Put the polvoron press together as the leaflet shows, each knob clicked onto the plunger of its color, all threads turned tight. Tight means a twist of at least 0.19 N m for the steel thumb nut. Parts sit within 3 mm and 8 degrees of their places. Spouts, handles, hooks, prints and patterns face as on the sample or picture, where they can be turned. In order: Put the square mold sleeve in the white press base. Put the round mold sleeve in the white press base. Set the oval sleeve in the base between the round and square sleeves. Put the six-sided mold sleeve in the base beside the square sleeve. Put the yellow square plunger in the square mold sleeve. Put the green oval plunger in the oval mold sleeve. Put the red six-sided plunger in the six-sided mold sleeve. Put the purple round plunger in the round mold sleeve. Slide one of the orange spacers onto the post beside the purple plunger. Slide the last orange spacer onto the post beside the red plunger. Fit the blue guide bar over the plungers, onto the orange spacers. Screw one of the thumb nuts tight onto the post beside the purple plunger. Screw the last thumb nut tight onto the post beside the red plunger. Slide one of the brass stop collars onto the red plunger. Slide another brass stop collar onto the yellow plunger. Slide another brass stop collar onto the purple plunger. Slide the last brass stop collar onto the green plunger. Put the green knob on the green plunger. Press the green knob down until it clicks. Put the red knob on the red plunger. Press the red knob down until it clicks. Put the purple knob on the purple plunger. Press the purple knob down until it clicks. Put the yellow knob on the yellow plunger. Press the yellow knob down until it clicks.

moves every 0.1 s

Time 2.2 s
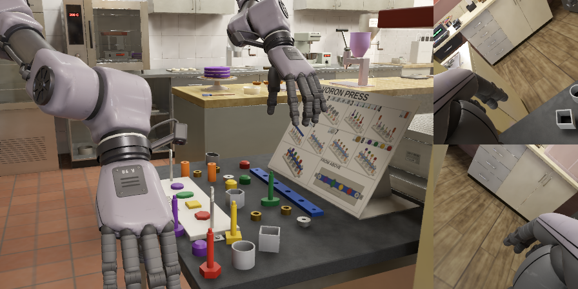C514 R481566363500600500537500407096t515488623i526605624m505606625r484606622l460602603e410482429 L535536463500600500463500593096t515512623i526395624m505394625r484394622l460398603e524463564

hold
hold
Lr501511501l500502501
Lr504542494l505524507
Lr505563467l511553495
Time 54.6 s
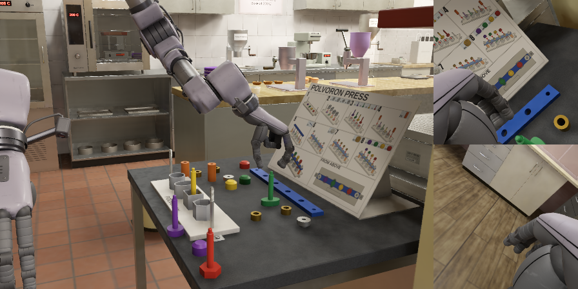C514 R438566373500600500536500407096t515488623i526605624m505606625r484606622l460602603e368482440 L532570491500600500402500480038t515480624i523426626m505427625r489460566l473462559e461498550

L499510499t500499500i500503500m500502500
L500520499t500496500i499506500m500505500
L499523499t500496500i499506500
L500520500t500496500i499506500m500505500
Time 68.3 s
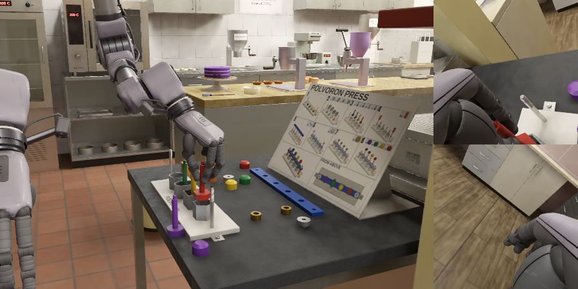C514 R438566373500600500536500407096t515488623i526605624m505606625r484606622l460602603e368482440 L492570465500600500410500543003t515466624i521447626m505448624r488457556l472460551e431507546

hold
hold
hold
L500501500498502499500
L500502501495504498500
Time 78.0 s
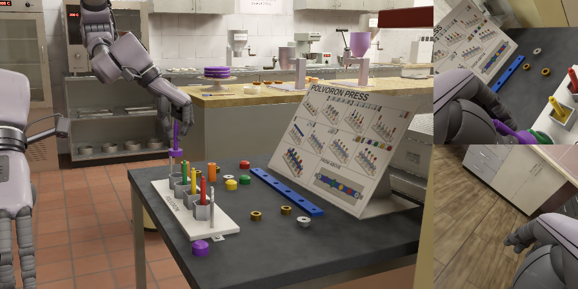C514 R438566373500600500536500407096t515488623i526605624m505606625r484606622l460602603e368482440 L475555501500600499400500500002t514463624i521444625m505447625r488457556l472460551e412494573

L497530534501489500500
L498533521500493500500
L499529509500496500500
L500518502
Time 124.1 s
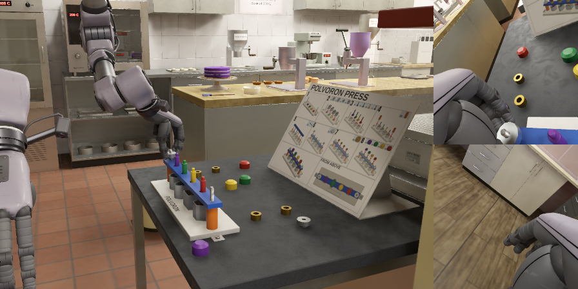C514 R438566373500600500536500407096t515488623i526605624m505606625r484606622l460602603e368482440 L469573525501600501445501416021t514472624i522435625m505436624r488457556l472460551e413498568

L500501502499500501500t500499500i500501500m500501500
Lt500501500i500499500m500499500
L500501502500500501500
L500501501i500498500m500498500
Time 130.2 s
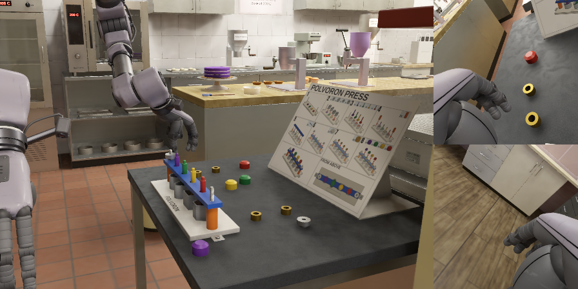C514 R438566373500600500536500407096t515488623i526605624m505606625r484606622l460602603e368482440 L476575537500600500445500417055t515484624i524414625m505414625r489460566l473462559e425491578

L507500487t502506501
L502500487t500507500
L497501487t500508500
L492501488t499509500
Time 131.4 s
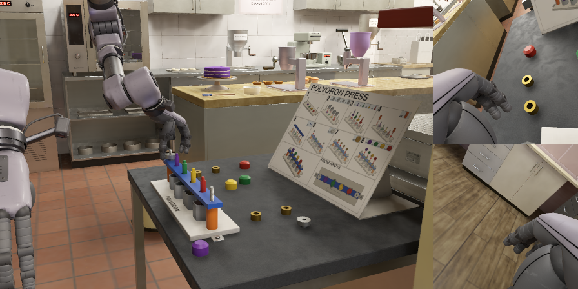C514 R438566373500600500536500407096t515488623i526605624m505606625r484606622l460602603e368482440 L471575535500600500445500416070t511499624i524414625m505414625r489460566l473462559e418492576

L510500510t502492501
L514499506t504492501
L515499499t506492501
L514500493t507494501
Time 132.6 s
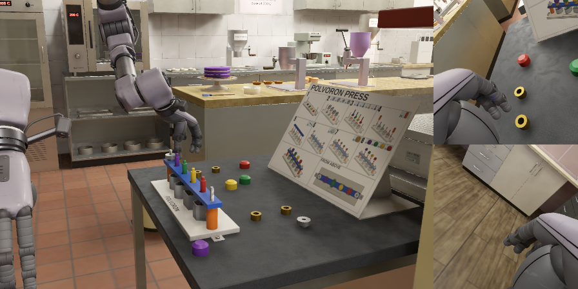C514 R438566373500600500536500407096t515488623i526605624m505606625r484606622l460602603e368482440 L479575533500600500445500416062t519491625i524414625m505414625r489460566l473462559e426493575

L497501498
L496501496t495507499
L495501494t494506499
L494501495
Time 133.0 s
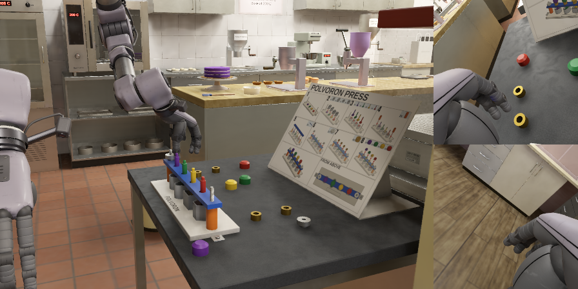C514 R438566373500600500536500407096t515488623i526605624m505606625r484606622l460602603e368482440 L478575532500600500445500416064t518493625i524414625m505414625r489460566l473462559e425494574

L493501496t494505499
L492501497t494504499
L492501499t493503499
L492500501t494501500
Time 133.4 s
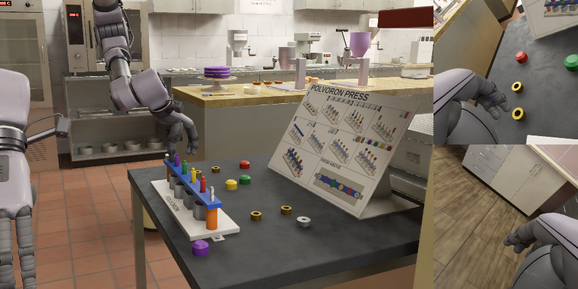C514 R438565372500600500536500407096t515488623i526605624m505606625r484606622l460602603e368482440 L476575530500600500445500416069t515498624i524414625m505414625r489460566l473462559e423495573

L493500502t495498500
L493500503t496496500
L493500503t497494500
L493500505t498493500
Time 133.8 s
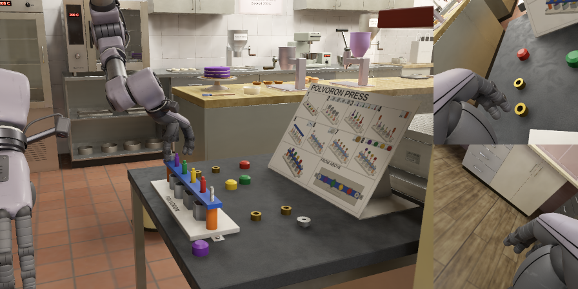C514 R438566372500600500536500407096t515488623i526605624m505606625r484606622l460602603e368482440 L473575530500600500445500416070t512499624i524414625m505414625r489460566l473462559e420495573

L495500506t499492500
L496500507t500492501
L497500507t501491501
L498500507t502490501
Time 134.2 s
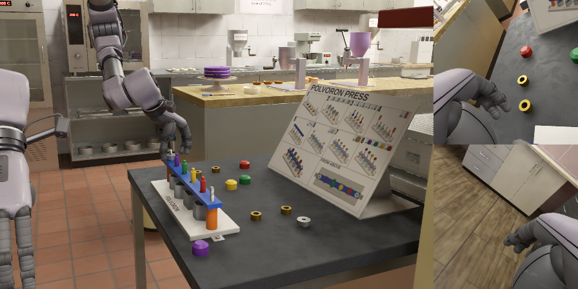C514 R438566372500600500536500407096t515488623i526605624m505606625r484606622l460602603e368482440 L471575532500600500445500416069t512498624i524414625m505414625r489460566l473462559e418494574

L499500508t502489500
L500500508t503489500
L502500508t503488500
L504500507t505489500
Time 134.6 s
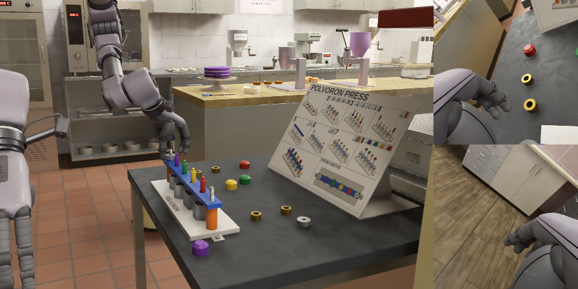C514 R438566373500600500536500407096t515488623i526605624m505606625r484606622l460602603e368482440 L470576534500600500445500416066t511495624i524414625m505414625r489460566l473462559e418493576

L505499507t505490501
L506499506t507491501
L507499505t507490501
L508499504t508488500
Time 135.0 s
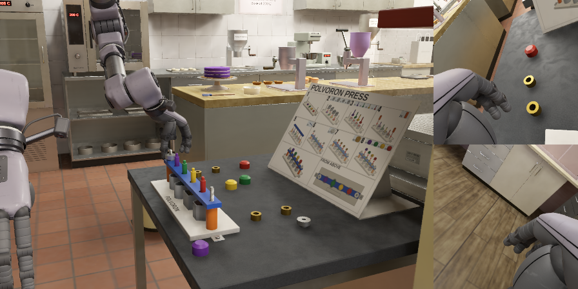C514 R438566372500600500536500407096t515488623i526605624m505606625r484606622l460602603e368482440 L471576536499600500445499417067t511496624i524414625m505414625r489460566l473462559e419491578

L501499500t509486500
L500499500t510484500
Lt509484500
Lt508485500
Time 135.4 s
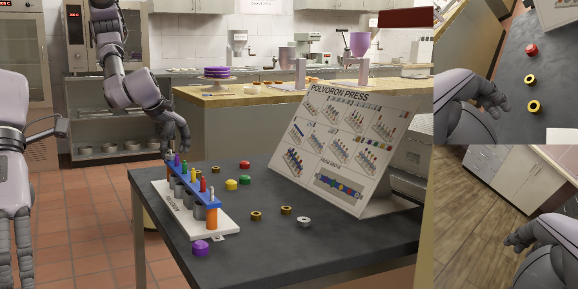C514 R438566373500600500536500407096t515488623i526605624m505606625r484606622l460602603e368482440 L471576536499600500445499417066t514495624i524414625m505414625r489460566l473462559e418491578

Lt508484500
hold
L502499503t504494500i500503500m500503500
L499498505t502497500i499505500m500505500
L496497502t501498500i499506500m500505500
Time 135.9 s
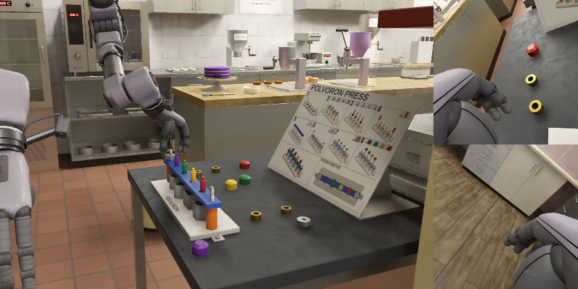C514 R438566373500600500536500407096t515488623i526605624m505606625r484606622l460602603e368482440 L470575537500600500445500417062t515495624i524418625m505417625r489460566l473462559e418491578

L492498489t500498500i499505500m500505500
L492500476500497500500i500505500m500505500
L500500469500490500500i500505500m500505500
L506499475500484500500i500505500m500505500
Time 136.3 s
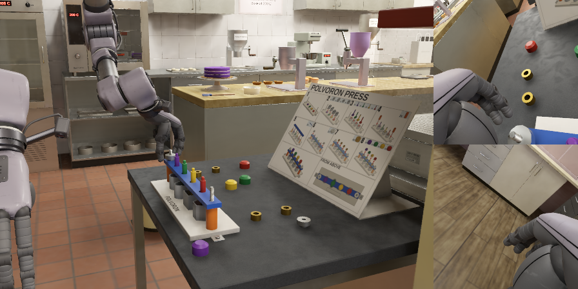C514 R438566373500600500536500407096t515488623i526605624m505606625r484606622l460602603e368482440 L469575528500600500453500412055t515494624i523424625m505423625r489460566l473462559e415496571

L505499486500481500500i500505500m500505500
L501500497500481500500i500505500m500505500
L500500501501481500500i500504500m500505500
L500500500500481500500i500505500m500505500
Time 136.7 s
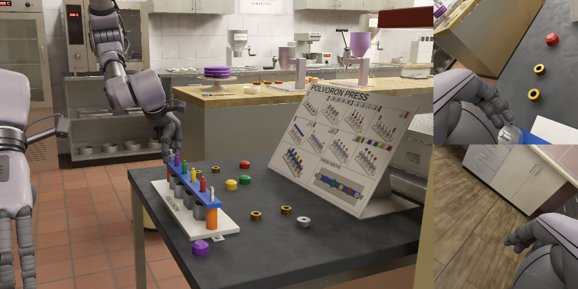C514 R438566373500600500536500407096t515488623i526605624m505606625r484606622l460602603e368482440 L469575526500600500479500402049t515494624i523430625m505430625r489460566l473462559e421500565

L500500500500481500500i500504500m500505500
L500500500500484501500i500505500m500505500
L500500500500492501500i500505500m500505500
Li500505500m500505500
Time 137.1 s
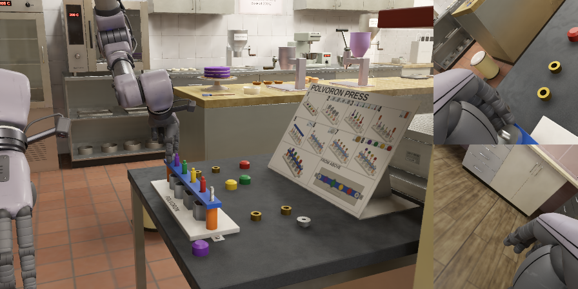C514 R438566373500600500536500407096t515488623i526605624m505606625r484606622l460602603e368482440 L469575526500600500497500400043t515494624i522436625m505436625r489460566l473462559e427501564

Li500505500m500505500
L500500500500500500500i500503500m500505500
Lt500488500i500503499m500503498
Lt501473497i499509496m500509495r500500498l500500498
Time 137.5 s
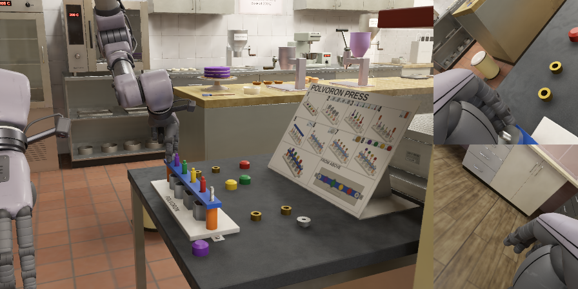C514 R438566373500600500536500407096t515488623i526605624m505606625r484606622l460602603e368482440 L469575526500600500498500400033t515487624i522439625m505439625r489460566l473462559e427500564

Lt503460491i499516493m500516491r500500497
Lt503463488i498519492m500518491r500500497l500500497
Lt503465486i498520492m500519490r500500497
Lt503465486i498524491m500523489r500500497l500500498
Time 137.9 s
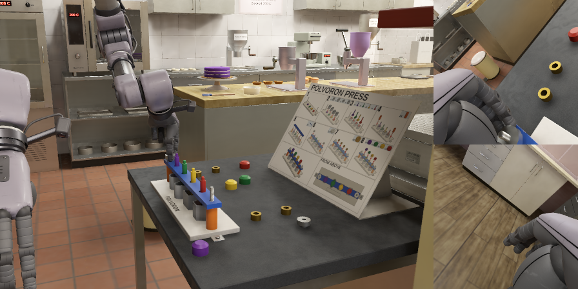C514 R438566373500600500536500407096t515488623i526605624m505606625r484606622l460602603e368482440 L469575526500600500497500400020t516476623i522441624m505440624r489460562l473462556e427501564

L500499498500503500500l500500498
L500500498500511500500r500499497l500500498
L500500498499518500500t503464485l500499498
L499500498499522500500
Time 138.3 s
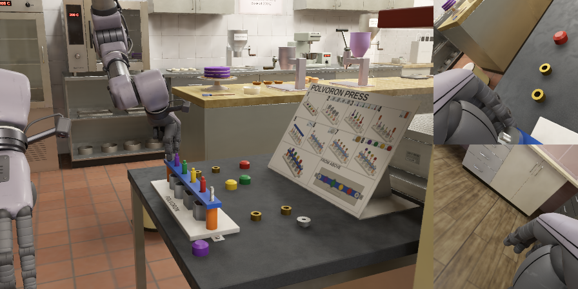C514 R438566373500600500536500407096t515488623i526605624m505606625r484606622l460602603e368482440 L470575526500600500480500402019t515476624i521442625m505442625r488459558l473462553e423500565

L499500498500522500500m500522488r500499498l500499498
L499500498500522500500
L499500498499522500500
L499500498499522500500r500499499l500499499
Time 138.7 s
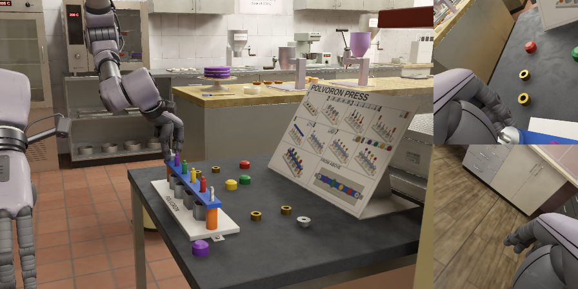C514 R438566373500600500536500407096t515488623i526605624m505606625r484606622l460602603e368482440 L470575526500600500451500413019t516476624i521442625m505442625r488458557l473461552e417498567

L499500498500522500500
L498500498500522500500
L498500499499522500500
L498500499499522500500
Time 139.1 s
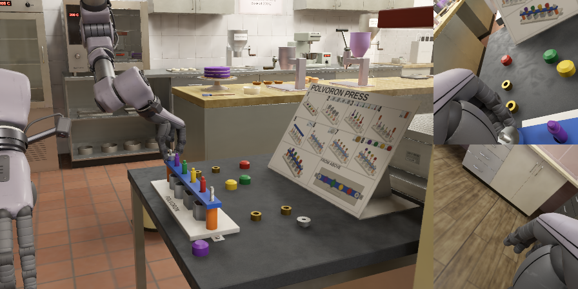C514 R438566373500600500536500407096t515488623i526605624m505606625r484606622l460602603e368482440 L470575526501600500426500433019t516476624i521442625m505442625r488457556l472460551e412495572

L498500499500522501500
L498500499500522501500
L498500500500522500500
L498500500499522500500
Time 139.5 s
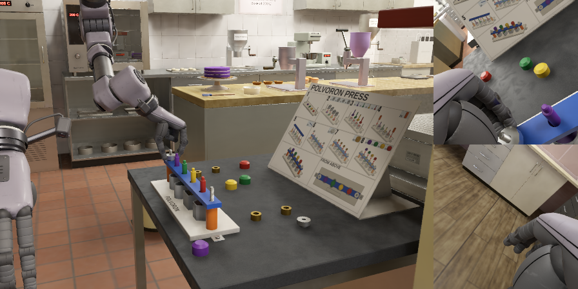C514 R438566373500600500536500407096t515488623i526605624m505606625r484606622l460602603e368482440 L470575525500600500409501459019t516476624i521442625m505442625r488457556l472460551e410491577

L497500500500522500500
L497500500500522500500
L498500500500522501500
L498500501500522501500
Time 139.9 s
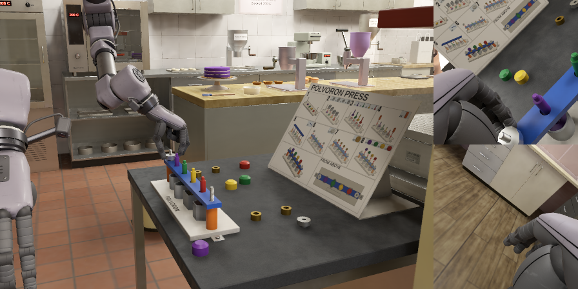C514 R438566373500600500536500407096t515488623i526605624m505606625r484606622l460602603e368482440 L470575525500600500401500489019t516476624i521442626m505442626r488457556l472460551e411485583

L497500501500522501500
L497500501500522500500
L498500502500522500500
L498500502500522501500
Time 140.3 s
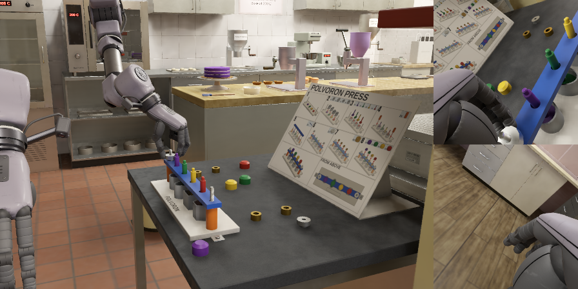C514 R438565372500600500536500407096t515488623i526605624m505606625r484606622l460602603e368482440 L470575525501600500402501520019t516476624i521442626m505442625r488457556l472460551e415480588

L498500502500523501500
L498500502500523501500
L498500502500522500500
L498500502500522500500
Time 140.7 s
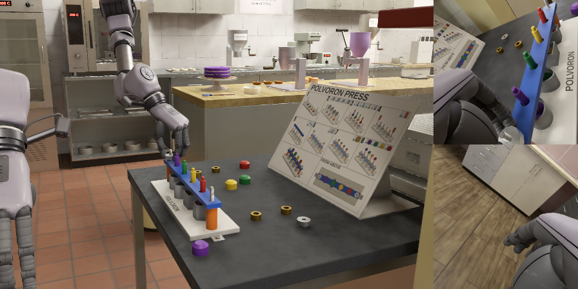C514 R438565372500600500536500407096t515488623i526605624m505606625r484606622l460602603e368482440 L470575524501600500413501549019t517476624i521442626m505442625r488457556l472460551e423475593

L498500502501519501500t500464485i498523489m500522487l500499500
L498500503501511501500
hold
hold
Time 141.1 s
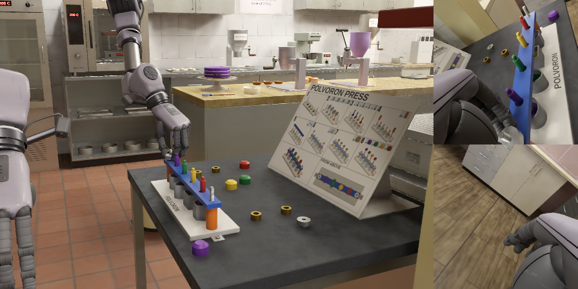C514 R438565372500600500536500407096t515488623i526605624m505606625r484606622l460602603e368482440 L470575524500600500420500560019t516476624i521442626m505442625r488457556l472459551e428472595

L499499503t500469489i498520491m500519489
Lt500486497i499509497m500509496
Lt500501500i500499500m500501500
Lm500499500
hold
Lt500500499i500501499m500500499
